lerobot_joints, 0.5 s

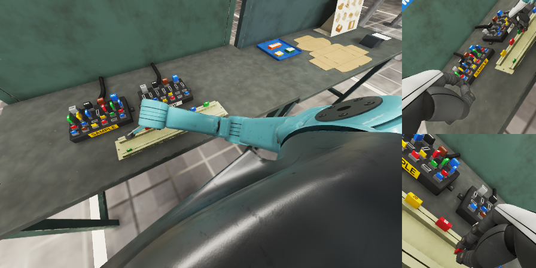R joints 39 16 -50 112 0 -104 62, 485 -102 73, 6 -3 -100, 97 -25 6, 0, tips 14 37 125, 23 50 126, 6 54 125. L joints 78 93 -61 139 85 -63 25, 365 302 238, 0 0 -100, -91 42 0, 0, tips 33 -78 95, 29 -110 121, 6 -40 64. Torso joints 346. Base. Camera 111 -42 528, 43 -33 -84, -61 -80 0
{"right_j1.pos": 39.4, "right_j2.pos": 16.1, "right_j3.pos": -49.6, "right_j4.pos": 112.2, "right_j5.pos": -0.4, "right_j6.pos": -104.0, "right_j7.pos": 61.5, "right_grip.pos": 0, "right_thumb_x.pos": 14.3, "right_thumb_y.pos": 37.0, "right_thumb_z.pos": 124.7, "right_index_x.pos": 23.4, "right_index_y.pos": 50.4, "right_index_z.pos": 125.6, "right_middle_x.pos": 5.7, "right_middle_y.pos": 54.2, "right_middle_z.pos": 125.0, "left_j1.pos": 78.0, "left_j2.pos": 93.0, "left_j3.pos": -60.9, "left_j4.pos": 139.3, "left_j5.pos": 84.6, "left_j6.pos": -62.7, "left_j7.pos": 24.9, "left_grip.pos": 0, "left_thumb_x.pos": 32.6, "left_thumb_y.pos": -78.2, "left_thumb_z.pos": 94.7, "left_index_x.pos": 28.7, "left_index_y.pos": -109.6, "left_index_z.pos": 121.3, "left_middle_x.pos": 5.6, "left_middle_y.pos": -39.9, "left_middle_z.pos": 63.7, "t1.pos": 345.6, "forward.pos": 0.0, "left.pos": 0.0, "turn_left.pos": 0.0}

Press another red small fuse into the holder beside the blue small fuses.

{"right_j1.pos": 35.5, "right_j2.pos": 16.3, "right_j3.pos": -51.8, "right_j4.pos": 113.6, "right_j5.pos": -3.3, "right_j6.pos": -104.2, "right_j7.pos": 64.0, "right_grip.pos": 0, "right_thumb_x.pos": 19.3, "right_thumb_y.pos": 49.0, "right_thumb_z.pos": 120.7, "right_index_x.pos": 23.4, "right_index_y.pos": 49.4, "right_index_z.pos": 124.6, "right_middle_x.pos": 5.7, "right_middle_y.pos": 50.3, "right_middle_z.pos": 123.0, "left_j1.pos": 77.9, "left_j2.pos": 93.0, "left_j3.pos": -61.0, "left_j4.pos": 139.3, "left_j5.pos": 84.5, "left_j6.pos": -62.6, "left_j7.pos": 25.0, "left_grip.pos": 0, "left_thumb_x.pos": 32.5, "left_thumb_y.pos": -78.4, "left_thumb_z.pos": 94.7, "left_index_x.pos": 28.6, "left_index_y.pos": -108.7, "left_index_z.pos": 121.3, "left_middle_x.pos": 5.5, "left_middle_y.pos": -40.3, "left_middle_z.pos": 64.0, "t1.pos": 346.0, "forward.pos": 0.0, "left.pos": 0.0, "turn_left.pos": 0.0}
